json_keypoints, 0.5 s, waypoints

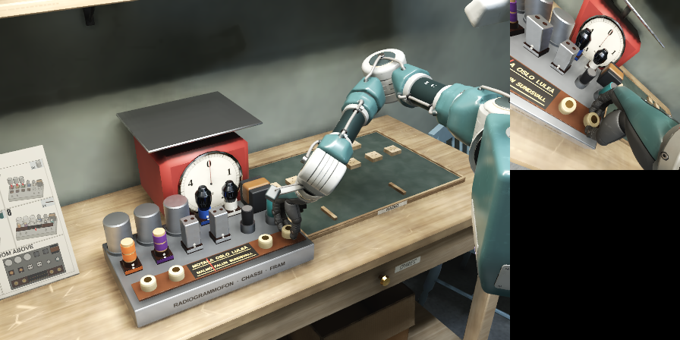R 455 -204 83, -1 -1 -100, 71 -71 0, 24, tips 15 26 124, 23 65 125, 6 65 125, -10 43 56, -22 42 51. Base. Camera 234 736 779, 26 -83 -49, -96 -28 -3
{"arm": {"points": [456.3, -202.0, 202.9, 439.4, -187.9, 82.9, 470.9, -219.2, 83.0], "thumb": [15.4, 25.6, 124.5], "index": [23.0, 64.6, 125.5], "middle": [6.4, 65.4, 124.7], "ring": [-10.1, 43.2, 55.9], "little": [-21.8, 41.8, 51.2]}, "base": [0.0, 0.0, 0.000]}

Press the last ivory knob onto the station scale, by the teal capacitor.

{"arm": {"points": [455.4, -201.1, 188.9, 444.7, -193.6, 68.9, 463.7, -212.6, 69.0], "thumb": [18.7, 62.8, 108.7], "index": [20.8, 44.7, 118.0], "middle": [5.5, 47.0, 116.4], "ring": [-10.1, 43.2, 56.9], "little": [-21.3, 41.2, 51.4]}, "base": [0.4, 0.4, 0.000]}
